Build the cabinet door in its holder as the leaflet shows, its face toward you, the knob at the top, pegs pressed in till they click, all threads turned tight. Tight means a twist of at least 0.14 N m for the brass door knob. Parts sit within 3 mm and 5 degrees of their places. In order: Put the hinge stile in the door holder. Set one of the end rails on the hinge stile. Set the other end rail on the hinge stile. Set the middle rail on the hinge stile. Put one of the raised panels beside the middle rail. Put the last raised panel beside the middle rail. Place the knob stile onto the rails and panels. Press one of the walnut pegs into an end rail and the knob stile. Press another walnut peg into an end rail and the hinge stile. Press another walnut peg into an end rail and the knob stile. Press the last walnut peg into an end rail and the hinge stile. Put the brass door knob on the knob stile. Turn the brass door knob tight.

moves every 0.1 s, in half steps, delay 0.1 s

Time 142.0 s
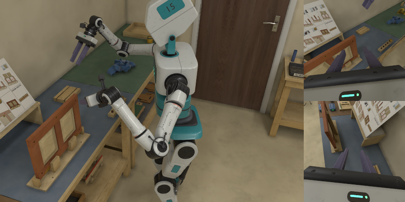C534 R397706657452574453429499571044e472714721 L425713572452553570582500557066e503729500

B473502426
B474502430
B475502435
B478501441
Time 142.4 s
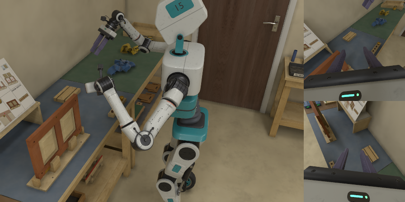C534 R417706685444574463445500583044e498714731 L428713596467553578592500539066e492729508

B481501449
B485501459
L498500498 B488500468
R496502498 B492500478
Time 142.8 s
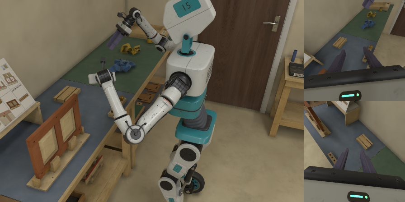C534 R437706704439574473459499591044e525714737 L434713615480553582597500524066e482729518

L500500498 B496500489
R496500498
hold
R500500500500498500500
